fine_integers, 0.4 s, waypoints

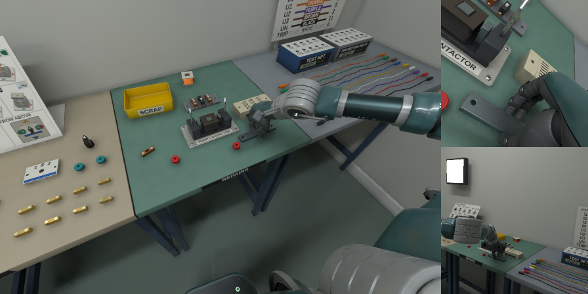R 502 -286 16, 1 0 -100, 99 13 1, 20, tips 15 28 125, 24 63 126, 6 63 125, -10 42 56, -22 42 51. Base. Camera 123 -29 483, 59 -19 -78, -32 -95 0
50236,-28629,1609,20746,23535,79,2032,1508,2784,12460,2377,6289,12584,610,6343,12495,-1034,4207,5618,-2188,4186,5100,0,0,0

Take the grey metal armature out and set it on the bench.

50297,-28645,1767,20789,23531,-12,2326,1506,2668,12463,2328,6502,12585,620,6452,12506,-1031,4126,5617,-2122,4099,5163,3,4,-3
